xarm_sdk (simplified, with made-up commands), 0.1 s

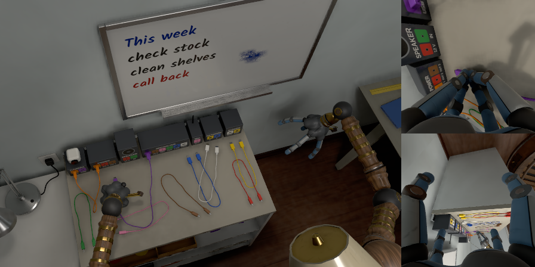R 743 -404 95, 9 49 -86, -59 73 35, 195, tips 0 -110 179, 109 0 179, 0 109 179, -109 0 179. L 763 473 23, 58 -7 -81, -65 -63 -42, 0, tips 0 10 180, 11 0 184, 0 -9 183, -12 -1 181. Base. Camera 67 357 1755, 44 -17 -88, -29 -96 4
right.set_servo_cartesian([743.2, -404.1, 95.0, 157.7, 20.8, -149.3])
right.set_gripper_position(850)
right.move_thumb(0.0, -109.6, 178.9)
right.move_index(109.4, 0.0, 179.0)
right.move_middle(0.0, 109.4, 179.0)
right.move_ring(-109.4, 0.0, 179.0)
left.set_servo_cartesian([763.0, 473.2, 23.1, -152.6, -24.5, -58.1])
left.set_gripper_position(0)
left.move_thumb(0.0, 9.9, 180.1)
left.move_index(10.9, 0.5, 184.0)
left.move_middle(-0.5, -8.7, 183.2)
left.move_ring(-12.5, -0.6, 180.6)
base.move(0.0, 0.0, 0.0)

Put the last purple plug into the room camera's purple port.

right.set_servo_cartesian([743.4, -404.0, 94.7, 157.7, 20.8, -149.3])
left.set_servo_cartesian([763.0, 473.0, 20.6, -152.9, -24.4, -57.9])
left.set_gripper_position(65)
left.move_thumb(0.0, 19.9, 178.1)
left.move_index(19.9, 0.5, 178.9)
left.move_middle(-0.4, -20.7, 179.2)
left.move_ring(-20.5, 0.4, 178.6)
